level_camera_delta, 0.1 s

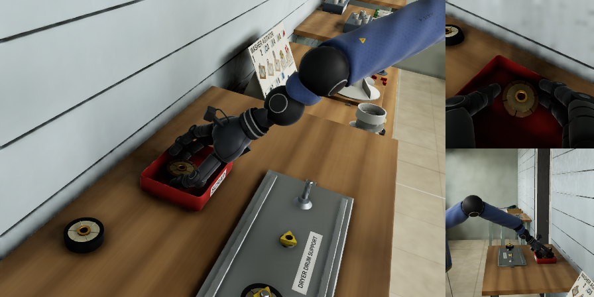R -30 506 690, -72 69 8, -1 -12 99, 72, tips 0 -48 176, 15 46 178, -15 47 178. Camera 536, 7 54 84, 99 -13 0

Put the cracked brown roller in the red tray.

R500494500500500500513t500491500i500506500m500505500
